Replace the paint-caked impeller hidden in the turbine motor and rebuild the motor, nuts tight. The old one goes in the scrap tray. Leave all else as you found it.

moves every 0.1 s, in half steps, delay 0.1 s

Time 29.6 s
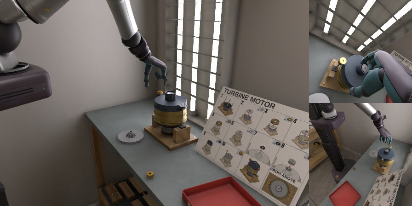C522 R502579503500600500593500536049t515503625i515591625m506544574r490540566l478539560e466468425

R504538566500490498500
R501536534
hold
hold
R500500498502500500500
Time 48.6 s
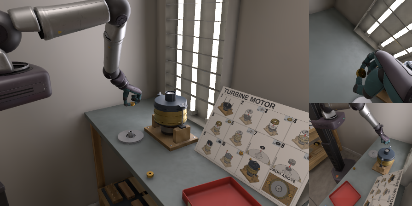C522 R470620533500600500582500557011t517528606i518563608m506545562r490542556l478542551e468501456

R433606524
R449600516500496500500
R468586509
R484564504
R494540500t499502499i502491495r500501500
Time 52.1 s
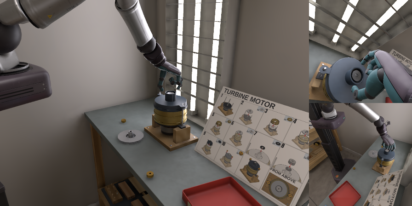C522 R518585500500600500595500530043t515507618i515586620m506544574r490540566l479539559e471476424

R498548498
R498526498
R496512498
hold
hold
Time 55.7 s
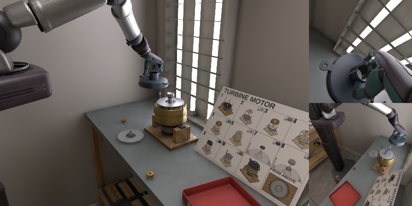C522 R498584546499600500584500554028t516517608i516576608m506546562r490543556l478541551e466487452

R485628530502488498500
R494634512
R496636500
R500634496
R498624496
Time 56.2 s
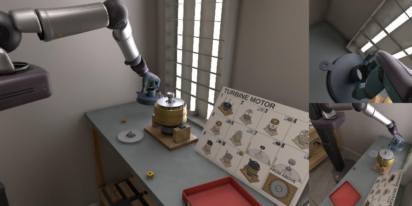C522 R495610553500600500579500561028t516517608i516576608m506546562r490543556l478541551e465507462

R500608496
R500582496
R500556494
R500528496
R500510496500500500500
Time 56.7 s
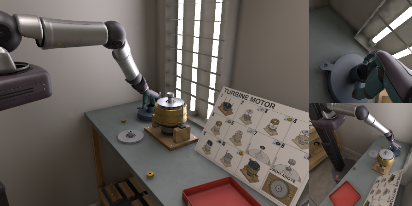C522 R495632553500600500579500561028t516517608i516576608m506546562r490543556l478541551e461523467

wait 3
Rt501509498i501491498
Rt500503499i500497499
Rt500499500i500501500
R498494496t499497502i500503501
R498476496t498496503i499505504
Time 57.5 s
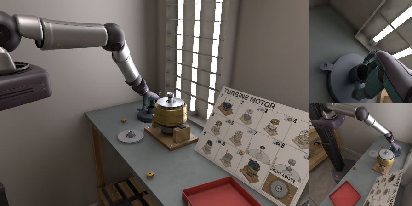C522 R495633553501600501579499561030t517516608i516576607m506545562r490543556l478541551e461524467

R500452496t498489512i499514517m500499505r500500503l500499504e514468484
R504416488500506500500t499488515i500511517m500499506r500499504l500499503
R509392474500510500500t501493512i500505511m500498508r500498507l501498506
R515380452500514500500t501497505i500500502m500499507r500499504l501499503
R522382433500518500500r500500504
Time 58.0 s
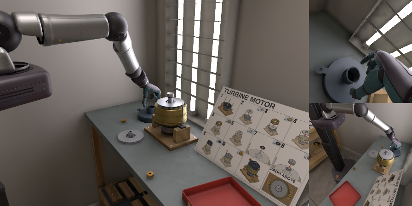C522 R496620551500600501581499558049t515503624i515589625m506544569r490541561l478540555e464515464

R529390415500518502500t501500500m500500504r500500502l500500502
R533398403500518502500t499500500r500500502
R535408395500518502500r500500502e521410415
R537414391498518500500r500500502l500500502e515418414
R538420387498520500500
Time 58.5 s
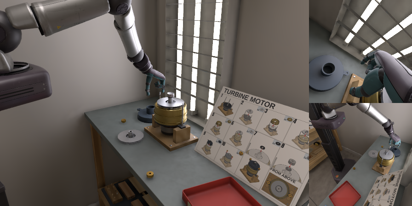C522 R503598533500600501588499547048t515503625i515590625m506543574r490541565l478539558e469493450

R540426383498520500500r500499501
R542430381500520502500
R542436381500518502500l501500500
R540448387500516500500
R533462403500514500500
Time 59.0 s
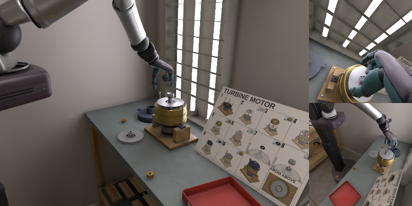C522 R511583509500600501594499534048t515503625i515590625m506543574r490540566l479539559e469477431

R520478435
R509488466
hold
hold
hold
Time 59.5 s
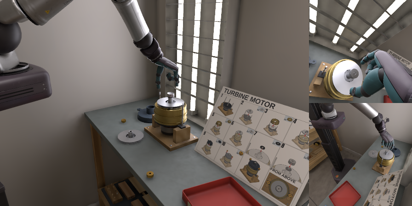C522 R515579499500600501595499530048t515503625i515590625m506543574r490540566l479539559e468470423

R498514498e508516500
R498528498e514526504
R498540498
R498540498
R498536498
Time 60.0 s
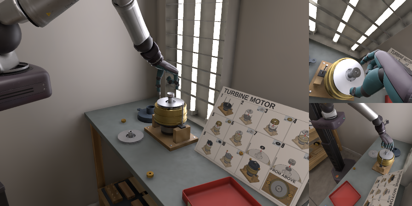C522 R515584498500600501595500530048t515503625i515590625m506543574r490540566l479539559e469473423

R496528498
R488516498
R480508493
R474502489
R474500489
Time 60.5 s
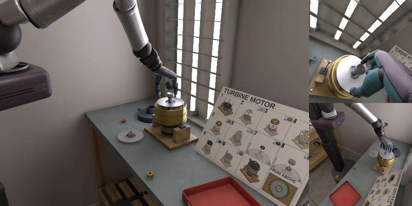C522 R513589498500600501595500530048t515503625i515590625m506543574r490540566l479539559e471476424

R470498501
R462498515i500496501
R453498517i500492502
R450498510i501488502
R458498493i500484503
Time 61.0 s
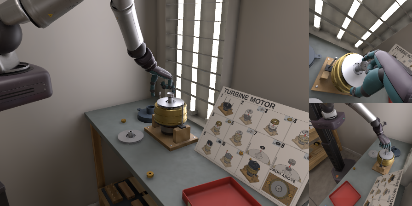C522 R509589499501600501596499529054t515504625i515602623m506543574r490540566l479539559e470475425

R475498473i499482502e498494488
R499498460i499488501e501496476
R517500459i499497500e503498472
R533500465i499504500e505504474
R541500473i499508499
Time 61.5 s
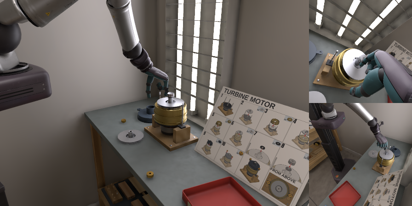C522 R505589494500600501595499530043t515503625i515580626m506543574r490540566l479539559e469473423

R542498489i499513499
R538498505i500516498
R519500527i500517498
R499498538i501512498
R477498539i501506499
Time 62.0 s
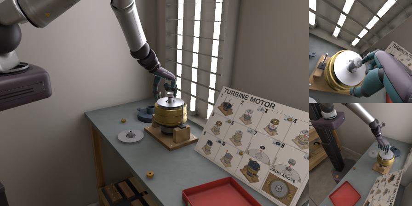C522 R512589494500600501596500530050t515504625i514595624m506543574r490540566l479539559e470474421

R463496535i501501500
R455498523500500500500i502497501
R456498511i501492502
R462498493i501488503
R477498475i499485503
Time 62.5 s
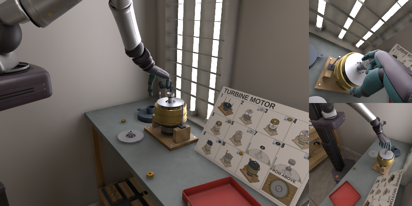C522 R505589500500600501595500530054t515503625i517602623m506543574r490540566l479539559e469474426

R497500460i499486502e501496474
R517500453i498489501e503498468
R535500455i498494500e505502470
R545498467i497501500e505504478
R544500485i497507499
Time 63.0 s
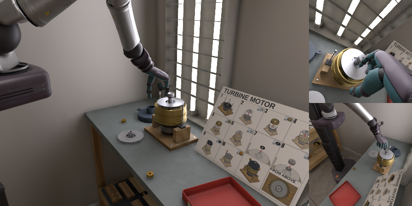C522 R506588493500600501595500530042t515503625i517578626m506543574r490540566l479539559e469473422

R538500503i497513499
R521500523i498517499
R503500538i500516499
R481498539i501511499
R463498539i503505500
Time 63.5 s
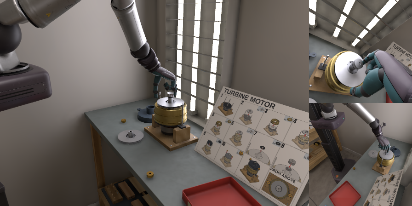C522 R512589495500600500596500529050t515504625i512594624m506543574r490540566l479539559e470475422

R453496527
R452496513i504493502
R460498493i502488503
R477498473i500486502
R497500460i499487502
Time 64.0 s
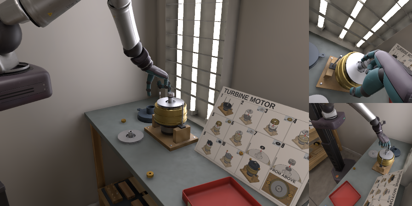C522 R504588499500600501595500530052t515503625i517598625m506543574r490540566l479539559e469474426

R517500455i498490501e505500468
R535500455i498494500
R547500465
R547500483i497507499
R540500503i497513500
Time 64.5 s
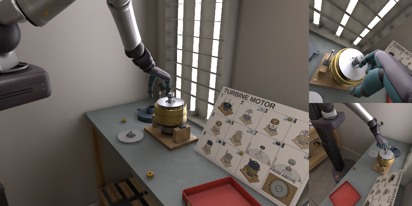C522 R508588492500600501595500530041t515503625i517575625m506543574r490540566l479539559e469473421

R523500523i497518500
R503500538i499518499
R479500543i501512498
R463498539
R453496527i503500500
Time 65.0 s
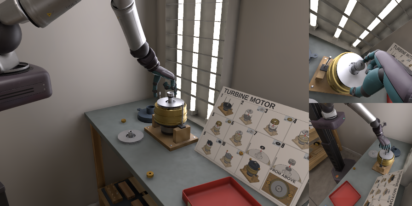C522 R511589497500600500596500529053t515504625i512599623m506543574r490540566l479539559e470474424

R452496513i503494502
R460498491i502489503
R475498473i501486503
R497500460i499486502e501496474
R519500455i498489501e503498468
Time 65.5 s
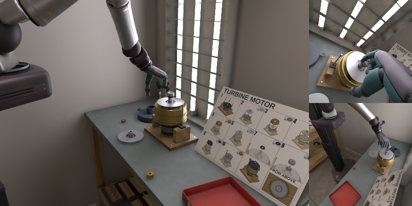C522 R503588499500600501595499530052t515503625i517597625m506543574r490540566l479539559e469473426

R537500457i498493500e505502470
R547500465i497500500
R547500481i497507500
R540500501i496514500
R523500523i497519500
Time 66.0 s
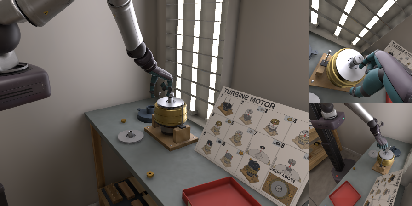C522 R508588492500600501595500530040t515503625i516574625m506543574r490540566l479539559e469473421

R503500538i499518499
R481498541i501512498
R463498539
R453498525i503499500
R452498511i503494501
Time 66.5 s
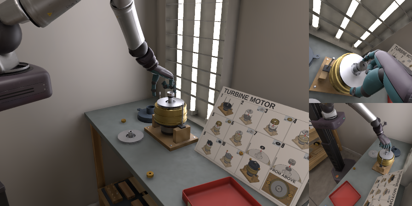C522 R510588498500600501596500529054t515503625i513601623m506543574r490540566l479539559e469474426

R462498491i502489502e498494496
R477498473i500487503e500494484
R497500460i499487502e501494474
R518500453i498489501e501496472
R535500455i498493501e503500474
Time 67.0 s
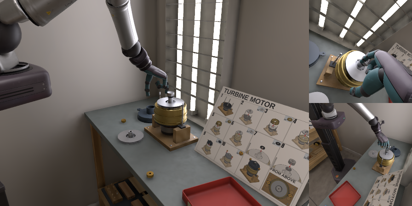C522 R503588497500600501595500531048t515503625i519589626m506543574r490540566l479539559e469472425

R547498465i497500500e505502480
R549500482i497507500
R542500501i496514499
R523502523i497519499
R505500536i499518499
